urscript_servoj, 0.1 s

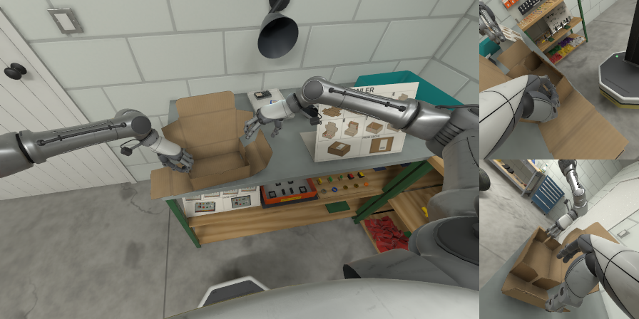R joints 47 66 -49 109 106 -48 -49, 610 -213 952, 16 20 -97, 10 97 21, 84, tips 10 1 134, 25 102 137, 6 101 135, -11 44 71. L joints 68 48 -79 95 103 -58 -48, 599 137 847, -5 17 -98, 18 97 16, 0, tips 26 -83 110, 26 -92 113, 5 -91 120, -14 -85 114. Torso joints 749. Base. Head -13 51. Camera 128 -18 1442, 61 -14 -78, -23 -97 0
servoj([0.8180, 1.1606, -0.8538, 1.9067, 1.8530, -0.8328, -0.8481]) # right
rq_move(47) # right
set_thumb([0.010, 0.001, 0.134]) # right
set_index([0.025, 0.102, 0.137]) # right
set_middle([0.006, 0.101, 0.135]) # right
set_ring([-0.011, 0.044, 0.071]) # right
servoj([1.1793, 0.8350, -1.3797, 1.6513, 1.7985, -1.0114, -0.8308]) # left
rq_move(255) # left
set_thumb([0.026, -0.083, 0.110]) # left
set_index([0.026, -0.092, 0.113]) # left
set_middle([0.005, -0.091, 0.120]) # left
set_ring([-0.014, -0.085, 0.114]) # left
set_torso([0.749])
set_base([0.000, 0.000, 0.0000])
set_head([-0.2281, 0.8899])

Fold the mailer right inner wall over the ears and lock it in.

servoj([0.7529, 1.1817, -0.7812, 1.8043, 2.0320, -0.8742, -0.9438]) # right
rq_move(81) # right
set_thumb([0.012, 0.010, 0.134]) # right
set_index([0.025, 0.099, 0.136]) # right
set_middle([0.006, 0.090, 0.135]) # right
set_ring([-0.011, 0.044, 0.072]) # right
servoj([1.1854, 0.8208, -1.3988, 1.6388, 1.7826, -1.0234, -0.8100]) # left
set_thumb([0.027, -0.086, 0.109]) # left
set_index([0.026, -0.074, 0.105]) # left
set_middle([0.006, -0.092, 0.121]) # left
set_ring([-0.016, -0.085, 0.115]) # left
set_torso([0.748])
set_base([0.000, 0.000, 0.0001])
